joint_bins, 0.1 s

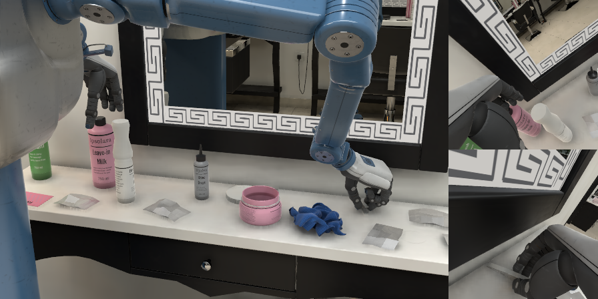R joints 51 83 -102 94 7 -43 145, 545 -771 26, 29 2 -96, 39 -91 10, 9, tips 21 49 177, 34 79 179, 9 79 178, -14 57 94, -30 55 85. L joints 1 -6 -51 140 -34 -115 28, 414 -52 272, 0 0 -100, -100 0 0, 136, tips 21 15 175, 30 -148 177, 6 -149 178, -18 -150 173, -40 -147 146. Torso joints 559. Camera -983 -801 746, 90 26 -35, 27 -96 -1

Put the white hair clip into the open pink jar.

128 128 128 128 128 128 128 0 128 128 128 128 128 128 128 128 128 128 128 128 128 128 128 128 128 128 128 128 128 128 255 128 128 128 128 128 128 128 128 128 128 128 128 128 128 128 128
